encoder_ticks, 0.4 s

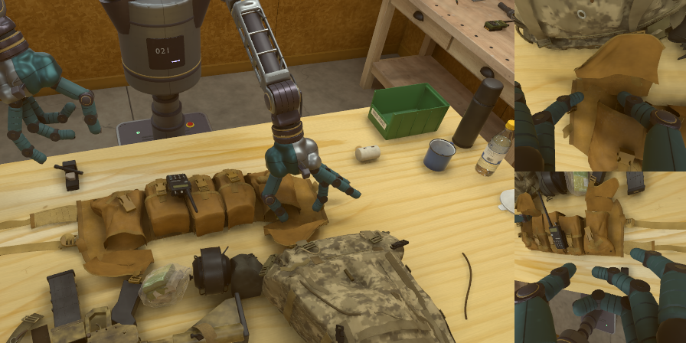R joints 6 36 -17 84 20 47 59, 817 -361 250, 28 31 -91, 0 -95 -33, 36, tips 0 -70 232, 37 78 235, 0 -6 220, -37 -34 165. L joints -9 82 -38 35 10 46 88, 1056 232 46, 34 14 -93, -1 -99 -15, 76, tips 0 54 232, 37 -164 207, 0 -50 235, -37 -164 207. Torso joints 222. Camera 1791 -217 1036, -65 27 -71, 31 95 7
2121,2455,1853,3004,2273,2580,2718,36,0,-70,232,37,78,235,0,-6,220,-37,-34,165,1946,2983,1620,2448,2162,2571,3044,76,0,54,232,37,-164,207,0,-50,235,-37,-164,207,222

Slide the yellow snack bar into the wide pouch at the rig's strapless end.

2122,2455,1853,3005,2273,2580,2718,36,0,-71,232,37,77,234,0,-6,220,-37,-35,164,1949,2992,1618,2429,2157,2599,3042,77,0,54,232,37,-164,206,0,-50,235,-37,-164,207,222
